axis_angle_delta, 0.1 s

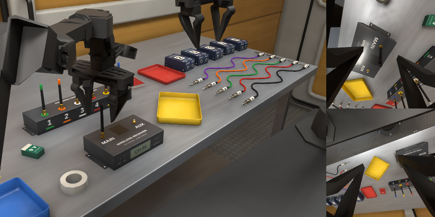R 275 -111 1119, -5 -7 -100, 2 100 -7, 66. L 390 88 956, -1 0 -100, 96 28 -1, 66. Camera -161 445 1305, 63 -63 -46, -69 -72 5

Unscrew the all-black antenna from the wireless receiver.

right position: 0.0 0.0 0.0
left position: 0.1 0.0 -0.6; rotation: 0.01 -0.11 -0.99 2.4
